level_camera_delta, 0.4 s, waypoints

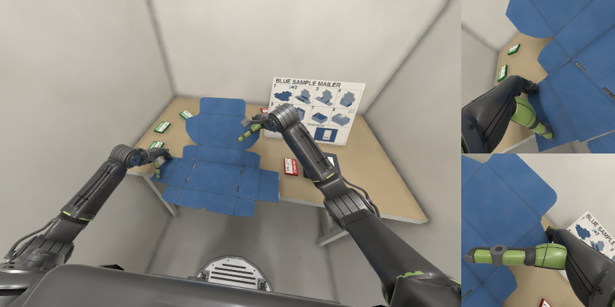R 116 437 489, -2 99 14, -12 -14 98, 79, tips 111 -11 66, 23 82 105, 5 84 111, -14 79 106, -32 69 91. L -302 570 426, 1 100 2, -19 2 -98, 94, tips 13 12 123, 21 -99 126, 4 -97 123, -12 -103 122, -28 -101 104. Base. Head 7 49. Camera 585, 0 75 66, 100 0 0

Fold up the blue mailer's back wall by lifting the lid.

R487482413501475500499t500498499i500498500m500500500r500500500l500500500 L501517496495500500499t502496501i500497499m500495502r500500500l500499500 B500500500
